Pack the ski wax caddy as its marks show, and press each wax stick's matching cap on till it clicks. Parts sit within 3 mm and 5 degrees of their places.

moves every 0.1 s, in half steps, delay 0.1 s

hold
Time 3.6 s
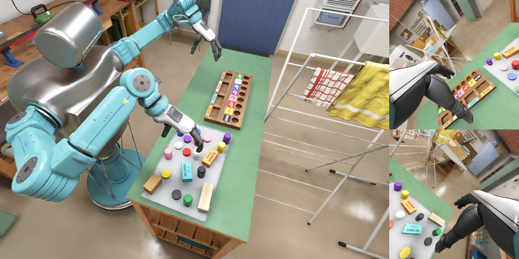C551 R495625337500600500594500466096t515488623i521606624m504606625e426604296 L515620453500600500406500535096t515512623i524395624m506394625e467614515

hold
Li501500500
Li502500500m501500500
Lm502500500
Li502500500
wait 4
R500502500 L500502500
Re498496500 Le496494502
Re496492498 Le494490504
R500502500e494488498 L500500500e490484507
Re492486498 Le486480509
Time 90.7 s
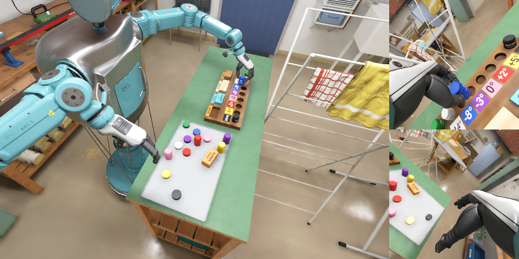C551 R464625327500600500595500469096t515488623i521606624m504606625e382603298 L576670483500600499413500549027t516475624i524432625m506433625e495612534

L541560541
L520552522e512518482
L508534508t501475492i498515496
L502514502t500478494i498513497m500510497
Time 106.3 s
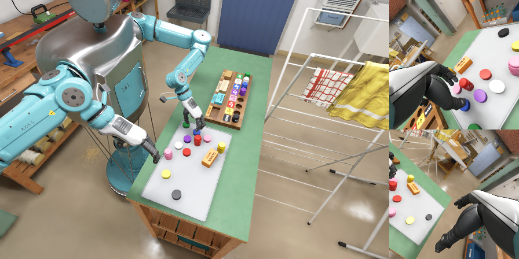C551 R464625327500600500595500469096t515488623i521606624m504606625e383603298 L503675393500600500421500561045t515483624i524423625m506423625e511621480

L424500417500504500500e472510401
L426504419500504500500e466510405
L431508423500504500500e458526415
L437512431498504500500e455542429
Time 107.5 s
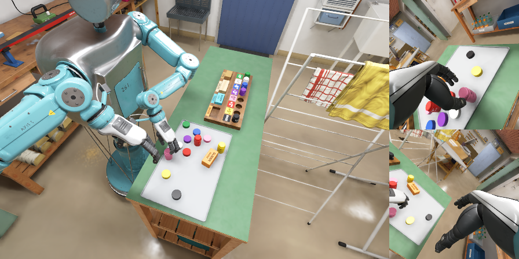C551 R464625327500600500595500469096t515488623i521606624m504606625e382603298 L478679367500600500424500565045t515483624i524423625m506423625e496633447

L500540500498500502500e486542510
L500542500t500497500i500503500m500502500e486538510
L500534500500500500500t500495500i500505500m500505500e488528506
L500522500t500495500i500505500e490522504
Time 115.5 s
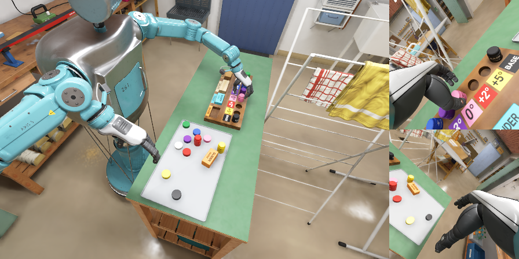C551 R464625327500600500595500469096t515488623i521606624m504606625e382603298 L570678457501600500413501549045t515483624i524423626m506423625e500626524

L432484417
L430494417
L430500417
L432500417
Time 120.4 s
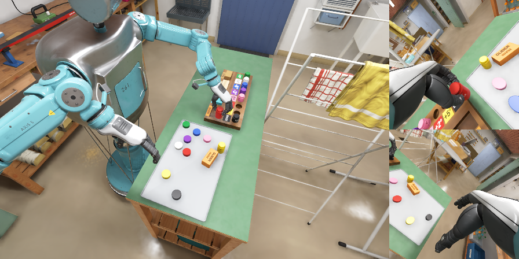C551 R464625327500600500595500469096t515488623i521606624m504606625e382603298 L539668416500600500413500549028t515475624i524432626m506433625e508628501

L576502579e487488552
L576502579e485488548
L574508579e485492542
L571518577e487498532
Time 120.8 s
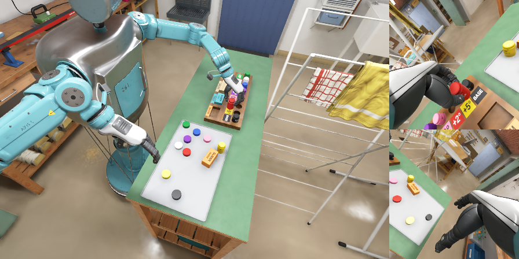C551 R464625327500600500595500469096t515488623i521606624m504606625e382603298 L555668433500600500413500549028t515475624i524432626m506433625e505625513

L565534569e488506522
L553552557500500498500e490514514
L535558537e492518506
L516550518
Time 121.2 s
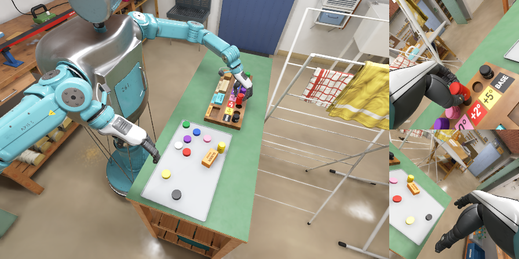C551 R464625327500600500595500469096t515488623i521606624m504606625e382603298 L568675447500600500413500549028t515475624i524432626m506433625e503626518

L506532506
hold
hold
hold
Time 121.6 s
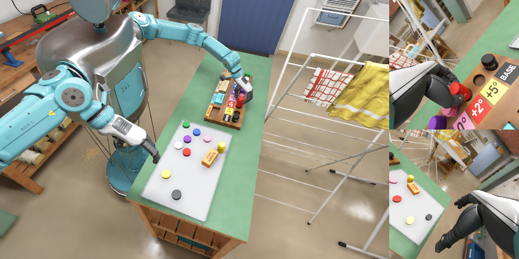C551 R464625327500600500595500469096t515488623i521606624m504606625e382603298 L571683450500600500413500549028t515475624i524432626m506433625e502629517

L498500500498500500500
L498504500496500502500
L498508500
L500510500
L500510500
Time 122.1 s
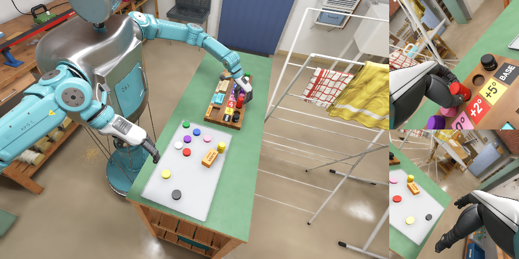C551 R464625327500600500595500469096t515488623i521606624m504606625e383603298 L570683450500600498413501549028t515475624i524432626m506433625e502629518

L500510500
L500510500
L500510500
L500510500
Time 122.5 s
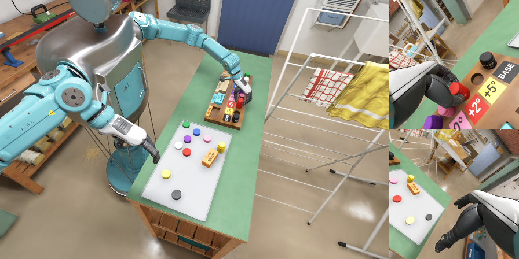C551 R464625327500600500595500469096t515488623i521606624m504606625e383603298 L570685450500600498413501549028t515475624i524432626m506433625e502630517

L500510500
L500510500
L500510500
L500508500
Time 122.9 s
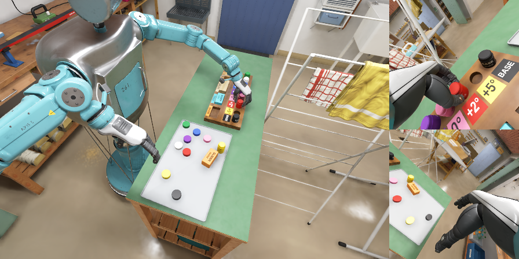C551 R464625327500600500595500469096t515488623i521606624m504606625e383603298 L570688450500600498413501549028t515475624i524432626m506433625e502631517

hold
hold
Lt502481495i499511497m500508497
L500498500t501493499i500504499m500503499
Lt500501500i500499500m500499500
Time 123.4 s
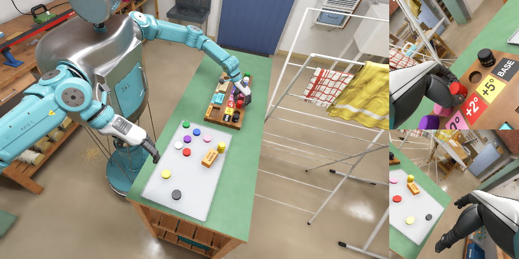C551 R464625327500600500595500469096t515488623i521606624m504606625e383603298 L570689450500600498413501549028t515475624i524432626m506433625e502631517

Lt500501500i500499500m500499500
Lt500501500i499498500m500498500
Lt500502500i500498500m500498500
Lt500505500i500494500m500495500
Lt500504500i500495500m500495500
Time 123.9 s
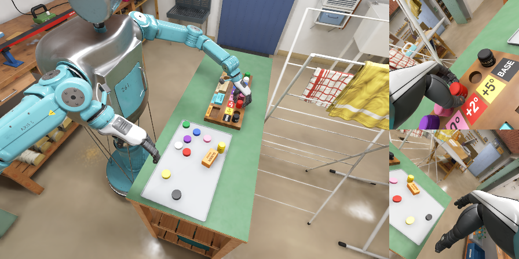C551 R464625327500600500595500469096t515488623i521606624m504606625e383603298 L570688450500600498413501549034t515478624i524429626m506430625e502631517

Li500497500
hold
hold
L500498500t500502500i500498500m501498500
L500484498
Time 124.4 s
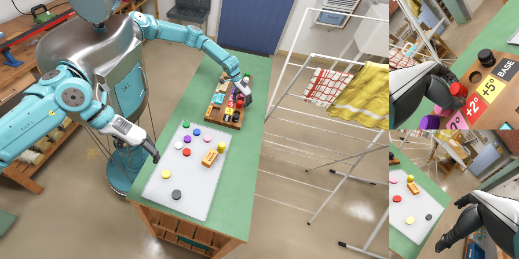C551 R464625327500600500595500469096t515488623i521606624m504606625e383603298 L570688450500600498413501549042t515482624i524425626m506425625e502631517

L498466494
L490448478m500499500
L481438458
L471450429
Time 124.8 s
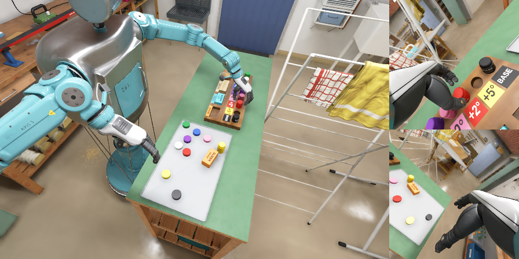C551 R464625327500600500595500469096t515488623i521606624m504606625e383603298 L568678445500600498413501549045t515483624i524423626m507423625e503628516

L462472409e521494452
L456492399e521500440
L456498397
L454500397502500500500
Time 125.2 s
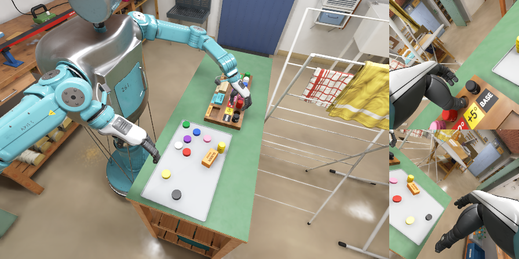C551 R464625327500600500595500469096t515488623i521606624m504606625e382603298 L560675425500600498413501549045t515483624i524423626m507423625e507628504

L456500397
L456500397
L456500397e504502414
L456500397e500498410
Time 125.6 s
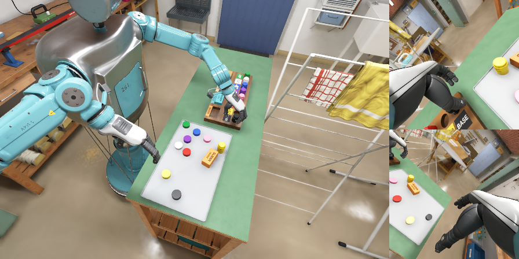C551 R464625327500600500595500469096t515488623i521606624m504606625e382603298 L552675406500600499413500549045t515483624i524423626m507423625e509630491

L456502397e494500408
L456508403e486504410
L462512413e482504416
L473518437
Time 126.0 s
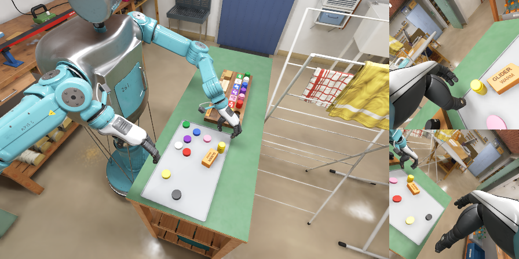C551 R464625327500600500595500469096t515488623i521606624m504606625e382603298 L542676383499600499413500549045t515483624i524423626m507423625e506630468

L483522462502500500500
L492514484
hold
hold
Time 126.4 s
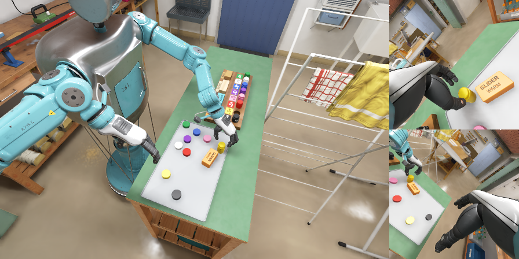C551 R464625327500600500595500469096t515488623i521606624m504606625e382603298 L539679378499600500413499549045t515483624i524423626m507423625e504631462

L500514502498500498500
L502530502
L502540502
L500542500t500497500i500504500m500503500
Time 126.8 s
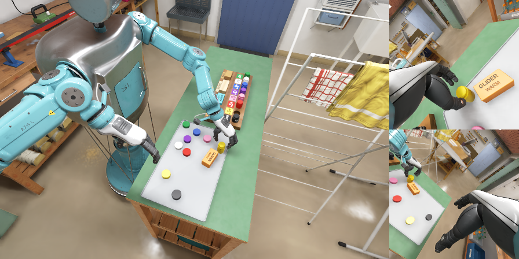C551 R464625327500600500595500469096t515488623i521606624m504606625e382603298 L539684378500600500413500549045t515483624i524423626m507423625e504634463

L500536500t500495500i500506500m500505500
L500524500t500495500i500506500
Lt500495500i500506500m500505500
Lt500496500i500506500m500505500
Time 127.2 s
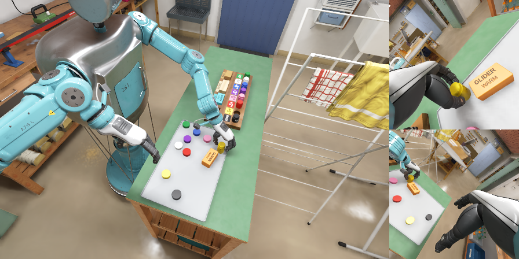C551 R464625327500600500595500469096t515488623i521606624m504606625e382603298 L539690378500600500413500549036t515479624i524429626m507428625e502636462

Lt500496500i500506500m500505500
L500500500t500501500i500502499m500505500
Lm500505500
Lt501494499i499505499m500501499
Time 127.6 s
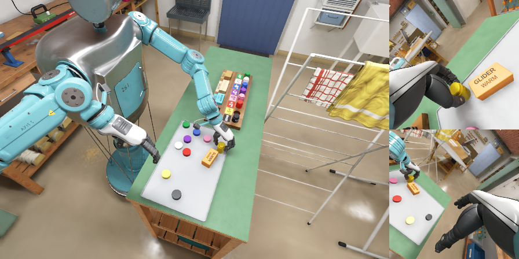C551 R464625327500600500595500469096t515488623i521606624m504606625e382603298 L539690378500600499413501549031t515479625i524432626m507433625e502637462

Lt502482496i499509498m500504498
Lt502477494i499511497m500506497
Lt502479495
L500490500i498512497m499508497
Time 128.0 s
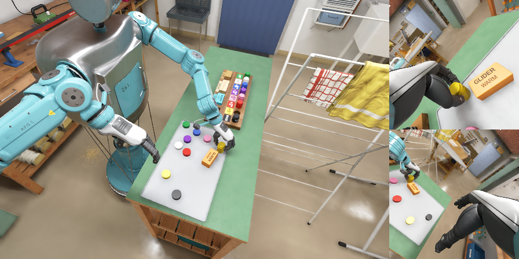C551 R464625327500600500595500469096t515488623i521606624m504606625e382603298 L539690378500600500413500549028t515476624i525433625m507433625e502637462

L500474500t502480495
L504452508
L508428518t502479494i498513496e522462522
L519418538t502478494m500509497
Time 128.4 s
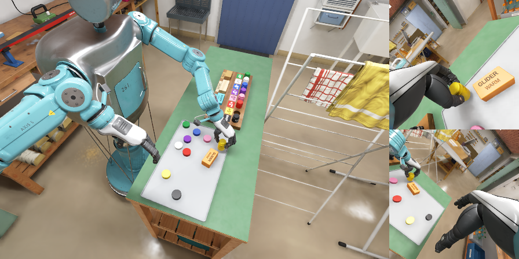C551 R464625327500600500595500469096t515488623i521606624m504606625e382603298 L540683379500600500413501549028t515476624i524433626m506433625e503635463

L529424561t503477494i498514496
L538446581t503475493m500510497
L544472593t503474492i498515496m500511496
L546490599i497515495
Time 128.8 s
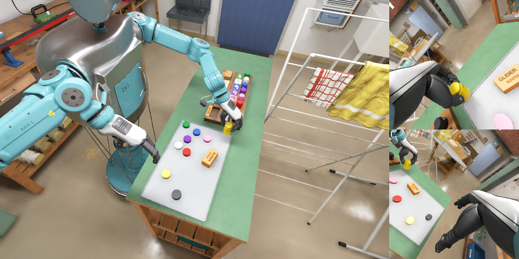C551 R464625327500600500595500469096t515488623i521606624m504606625e382603298 L548668395501600499413501549027t514476624i525434626m506433625e509627479

L548498601e504492590
L548500601t504474492e498490588
L548500603500500500500e492492582
L546504601e487496576
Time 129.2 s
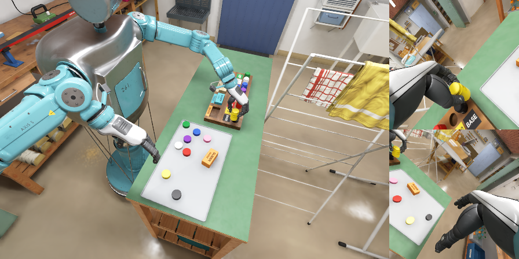C551 R464625327500600500595500469096t515488623i521606624m504606625e382603298 L558668417501600499413501549027t515476624i524434626m507434625e509626498

L544510597e485498570
L540530581
L529556559
L517566536500500500500
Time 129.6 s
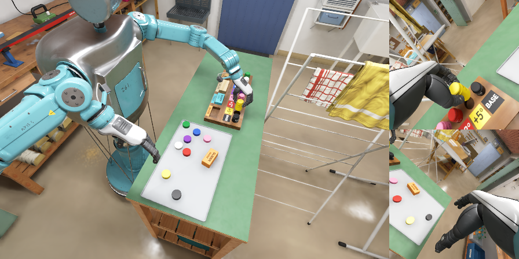C551 R464625327500600500595500469096t515488623i521606624m504606625e382603298 L565672433500600499413501549027t515476624i524434626m507434625e507626508

L506554516
L502534504
L500516500
hold
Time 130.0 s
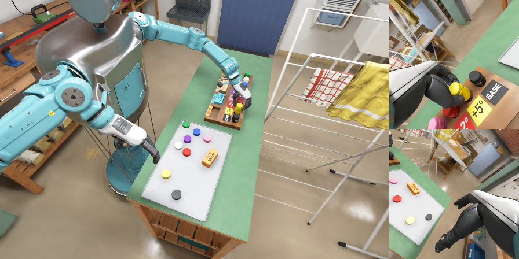C551 R464625327500600500595500469096t515488623i521606624m504606625e383603298 L567682436500600499413501549027t515476624i524434626m507434625e505631510

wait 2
L498502500498500500500
L496506502
L498510502
L500510502
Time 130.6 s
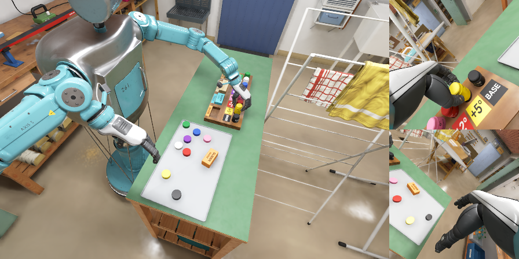C551 R464625327500600500595500469096t515488623i521606624m504606625e383603298 L566683436501600498413501549027t515476624i524434626m507434625e504631510

L500510500
L500510500
L500510500
L500510500
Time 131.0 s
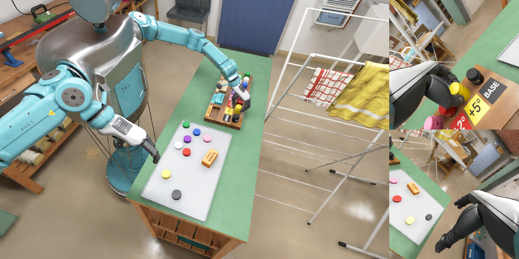C551 R464625327500600500595500469096t515488623i521606624m504606625e383603298 L566685436500600498413501549027t515476624i524434626m507434625e504632510

L500510500
L500510500
L500510500
L500510500
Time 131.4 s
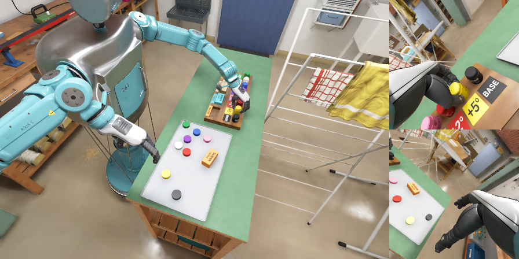C551 R464625327500600500595500469096t515488623i521606624m504606625e383603298 L566688436501600498413501549027t515476624i524434626m507434625e504634510

L500506500
hold
hold
Lt501486497i499508498m499505498
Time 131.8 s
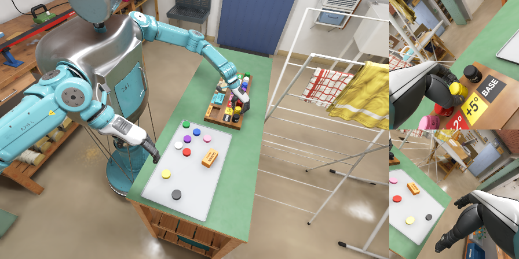C551 R464625327500600500595500469096t515488623i521606624m504606625e383603298 L566689436500600498413501549027t515476624i524434626m506434625e504634509

Lt500501500i500501500m500501500
L500498500i500499500m500499500
Lt500501500i500498500m501498500
Lt500501500i500498500m500497500
Lt500502500i500497500m500497500
Lt500505500i500493500m500493500
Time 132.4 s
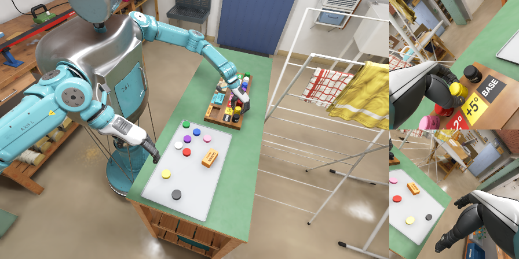C551 R464625327500600500595500469096t515488623i521606624m504606625e383603298 L566689436500600498413501549032t515479625i524431626m507431625e504634509

Lt501503500m500495500
Lt501501500i500496500
hold
hold
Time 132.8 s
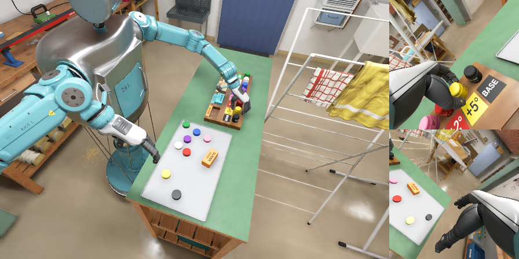C551 R464625327500600500595500469096t515488623i521606624m504606625e383603298 L566688436501600498413501549041t515482625i524425626m507426625e504634510

L500498500t500501500i500499500m500498500
L500484498t500506500i500494500m500493500
L496464492
L486444476
L475436454500502502500e514474484
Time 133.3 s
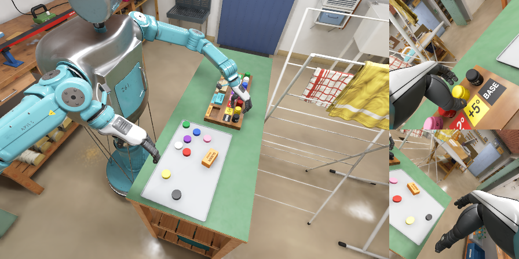C551 R464625327500600500595500469096t515488623i521606624m504606625e383603298 L566683435501600498413501549052t515486625i524420626m507419625e504633510

L461452429e517480464
L448476409500502500500
L442492399502504500500
L444498399
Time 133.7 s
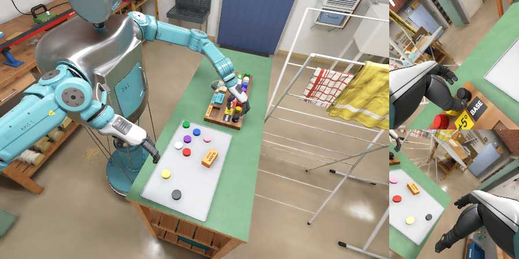C551 R464625327500600500595500469096t515488623i521606624m504606625e383603298 L557675419500600498414501550053t515487625i524419626m507419625e507629503

L444500399
L442500399500502500500e502504418
L442500399e498500414
L444500399500502500500e492500410
